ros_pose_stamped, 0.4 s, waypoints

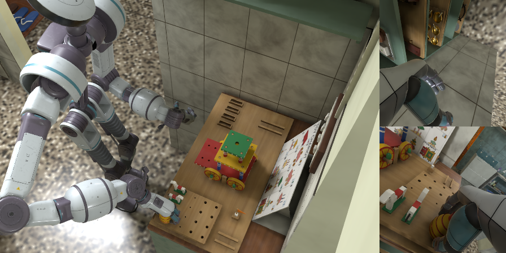R 491 -388 900, 1 0 -100, 99 -14 1, 50, tips 22 22 153, 34 92 155, 9 92 154. L 332 275 711, -44 83 -34, -71 -9 70, 56, tips 22 -19 153, 30 -96 155, 6 -96 154. Base. Camera 834 -949 2585, -19 50 -84, 95 31 -3
right_pose: {position: {x: 0.4910, y: -0.3881, z: 0.9002}, orientation: {x: 0.755, y: 0.656, z: 0.002, w: 0.002}}
right_gripper: {position: 0.0500}
right_thumb: {thumb_x: 0.0216, thumb_y: 0.0217, thumb_z: 0.1533}
right_index: {index_x: 0.0336, index_y: 0.0919, index_z: 0.1547}
right_middle: {middle_x: 0.0091, middle_y: 0.0921, middle_z: 0.1545}
left_pose: {position: {x: 0.3319, y: 0.2754, z: 0.7114}, orientation: {x: -0.470, y: 0.671, z: 0.569, w: 0.071}}
left_gripper: {position: 0.0563}
left_thumb: {thumb_x: 0.0215, thumb_y: -0.0193, thumb_z: 0.1534}
left_index: {index_x: 0.0296, index_y: -0.0957, index_z: 0.1549}
left_middle: {middle_x: 0.0062, middle_y: -0.0963, middle_z: 0.1545}
base: {forward: 0.0000, left: 0.0000, turn_left: 0.000}

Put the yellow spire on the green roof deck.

right_pose: {position: {x: 0.4916, y: -0.3873, z: 0.9185}, orientation: {x: 0.755, y: 0.656, z: 0.002, w: 0.002}}
right_gripper: {position: 0.0347}
right_thumb: {thumb_x: 0.0225, thumb_y: 0.0382, thumb_z: 0.1508}
right_index: {index_x: 0.0328, index_y: 0.0830, index_z: 0.1527}
right_middle: {middle_x: 0.0090, middle_y: 0.0832, middle_z: 0.1516}
left_pose: {position: {x: 0.3321, y: 0.2754, z: 0.7114}, orientation: {x: -0.470, y: 0.671, z: 0.569, w: 0.071}}
left_thumb: {thumb_x: 0.0216, thumb_y: -0.0195, thumb_z: 0.1534}
left_index: {index_x: 0.0296, index_y: -0.0958, index_z: 0.1548}
left_middle: {middle_x: 0.0062, middle_y: -0.0964, middle_z: 0.1545}
